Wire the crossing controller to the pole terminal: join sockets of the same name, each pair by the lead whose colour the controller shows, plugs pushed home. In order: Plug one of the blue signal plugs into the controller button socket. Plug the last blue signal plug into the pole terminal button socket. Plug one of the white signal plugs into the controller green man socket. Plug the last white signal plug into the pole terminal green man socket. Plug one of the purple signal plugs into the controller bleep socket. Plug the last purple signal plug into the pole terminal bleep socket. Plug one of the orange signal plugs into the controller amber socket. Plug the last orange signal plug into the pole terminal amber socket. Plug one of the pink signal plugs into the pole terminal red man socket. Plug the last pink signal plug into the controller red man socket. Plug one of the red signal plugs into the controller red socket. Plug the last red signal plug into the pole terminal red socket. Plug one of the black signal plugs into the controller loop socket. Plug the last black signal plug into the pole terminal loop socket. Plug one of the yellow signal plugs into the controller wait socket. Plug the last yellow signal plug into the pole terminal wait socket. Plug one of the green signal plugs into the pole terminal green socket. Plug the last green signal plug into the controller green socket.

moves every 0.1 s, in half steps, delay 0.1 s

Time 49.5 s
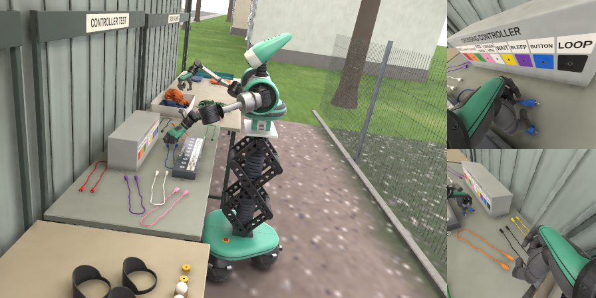C520 R448636877514595474412500452014t518526607i517567607m506543574r490540566l478540559e537624889 L441693762482596521575500567016t517475606i518431608m506457574r490460566l479461559e495619693

L498500502500506500500
L494502502500514502500
L492504502500520502500
L490506502500524500500e500486488
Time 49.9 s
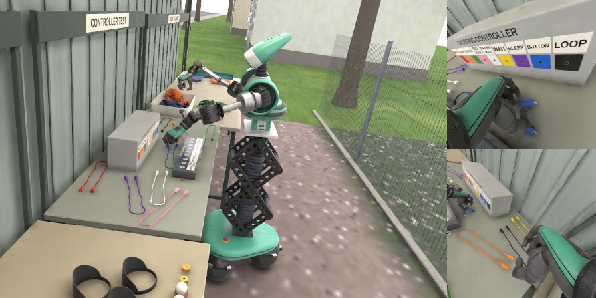C520 R448636877514595474412500452014t518526607i517567607m506543574r490540566l478540559e537624889 L441693763482596522579501562016t517475606i518431608m506457574r490460566l479461559e495619692

L490506502500526500500
L490504502500526500500
L492506502500524500500
L492506504502522500500
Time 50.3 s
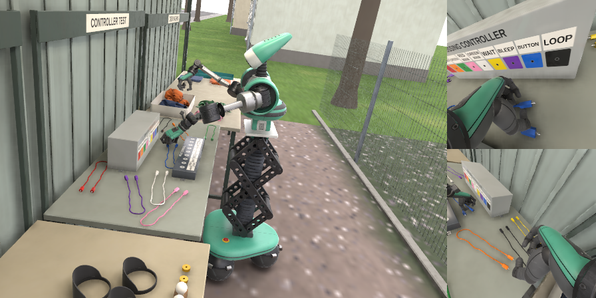C520 R448636877514595474412500452014t518526607i517567607m506543574r490540566l478540559e537623889 L439694763487596524589501546016t517475606i518431608m506457574r490460566l479461559e496617689

L494508502502516500500
L496510500500508500500
L498510500
L500510500
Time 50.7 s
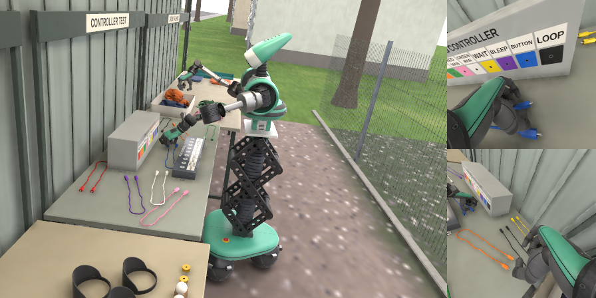C520 R448636877514595474412500452014t518526607i517567607m506543574r490540566l478540559e537623889 L438697764489596526593500538016t517475606i518431608m506457574r490460566l479461559e496617688

L502512500
L502512500
L500512500
L500512500
